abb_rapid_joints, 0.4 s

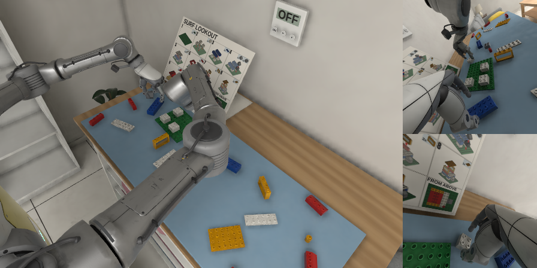R joints 86 17 -77 54 -128 86 -84, 750 12 849, 0 0 -100, 78 -63 0, 26, tips 14 21 134, 17 80 135, 6 47 80, -11 43 71. L joints 52 53 -37 85 91 -72 -36, 712 278 869, 0 0 -100, -37 93 0, 28, tips 14 -20 134, 16 -82 135, 7 -47 80, -11 -44 71. Torso joints 655. Base. Camera 182 -453 1585, 51 46 -73, 66 -75 0
T_ROB_R: MoveAbsJ [85.8,16.5,-77.5,53.8,-128.0,86.4,-84.3], vmax, fine, tool0;
T_ROB_R: g_MoveTo 26.1;
T_ROB_R: Set_thumb [13.7,21.2,134.1];
T_ROB_R: Set_index [16.7,80.4,135.4];
T_ROB_R: Set_middle [6.4,46.7,80.2];
T_ROB_R: Set_ring [-11.0,43.3,71.1];
T_ROB_L: MoveAbsJ [51.5,52.5,-37.0,85.4,91.4,-72.1,-36.4], vmax, fine, tool0;
T_ROB_L: g_MoveTo 28.4;
T_ROB_L: Set_thumb [13.6,-19.8,133.6];
T_ROB_L: Set_index [16.4,-81.6,135.3];
T_ROB_L: Set_middle [6.8,-47.2,80.0];
T_ROB_L: Set_ring [-10.7,-43.8,70.9];
Set_torso [654.8];
Set_base [0.0,0.0,0.0];

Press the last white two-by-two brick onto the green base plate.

T_ROB_R: MoveAbsJ [85.0,16.1,-78.1,53.3,-128.4,85.2,-84.3], vmax, fine, tool0;
T_ROB_R: g_MoveTo 15.3;
T_ROB_R: Set_thumb [14.3,28.7,134.1];
T_ROB_R: Set_index [15.8,72.1,135.5];
T_ROB_R: Set_middle [6.3,46.8,80.1];
T_ROB_R: Set_ring [-11.0,43.3,71.2];
T_ROB_L: g_MoveTo 28.5;
T_ROB_L: Set_thumb [13.2,-19.9,133.6];
T_ROB_L: Set_index [16.4,-81.1,135.3];
T_ROB_L: Set_middle [6.8,-47.2,80.2];
T_ROB_L: Set_ring [-10.7,-43.8,71.0];
Set_base [0.0,-0.1,0.0];
